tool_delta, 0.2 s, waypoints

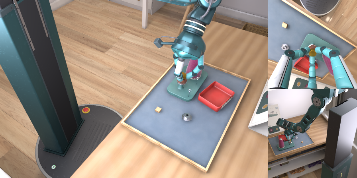R 160 518 570, 0 100 0, 57 0 82, 18, tips 0 -17 152, 15 9 152, -15 9 152. Base. Camera 1368, 0 72 70, 100 1 0

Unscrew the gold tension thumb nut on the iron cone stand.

R501501499499499448485t500510496i488492493m510494495 B500500500
